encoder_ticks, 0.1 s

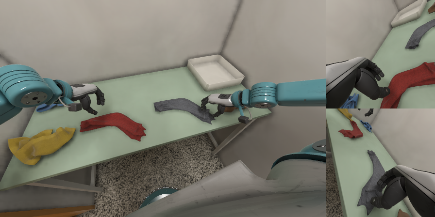R joints 35 101 -60 130 47 -18 35, 385 -358 850, 8 4 -100, 90 42 9, 38, tips 15 20 124, 21 73 125, 4 73 125. L joints 84 41 -74 113 58 -70 40, 523 103 943, 0 0 -100, -85 53 0, 32, tips 15 -23 124, 21 -71 125, 4 -70 125. Torso joints 257. Base. Head -22 52. Camera 158 -28 1305, 57 -23 -79, -38 -93 0
2441,3193,1370,3530,2581,1841,2451,38,15,20,124,21,73,125,4,73,125,3002,2516,1206,3332,2709,1249,2498,32,15,-23,124,21,-71,125,4,-70,125,257,0,0,2048,1797,2640

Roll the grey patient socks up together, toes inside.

2453,3164,1320,3509,2492,1850,2507,38,15,21,124,21,73,125,4,73,125,3003,2516,1206,3332,2709,1249,2498,32,15,-23,124,21,-71,125,4,-71,126,257,0,0,2048,1799,2640
